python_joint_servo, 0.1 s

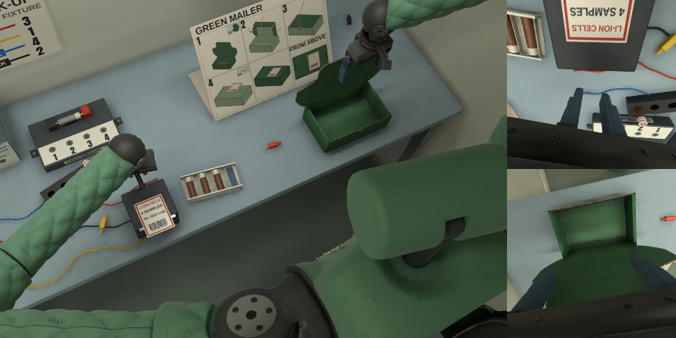R joints -45 126 17 124 95 -49 52, 601 -395 1085, 0 0 -100, 0 100 0, 110. L joints 62 59 -85 120 58 -70 49, 657 251 972, 22 -9 -97, 28 96 -3, 26. Torso joints 863. Base. Camera -20 366 2319, 36 -26 -90, -49 -87 6
right.servo_j([-0.782, 2.199, 0.304, 2.166, 1.652, -0.858, 0.908])
right.gripper.move(0.110)
left.servo_j([1.090, 1.035, -1.491, 2.102, 1.019, -1.224, 0.854])
left.gripper.move(0.026)
torso.move(0.863)
base.move(0.000, 0.000, 0.000)

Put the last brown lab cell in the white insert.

right.servo_j([-0.784, 2.201, 0.304, 2.165, 1.652, -0.858, 0.909])
left.servo_j([1.028, 1.166, -1.470, 2.107, 0.823, -0.960, 0.835])
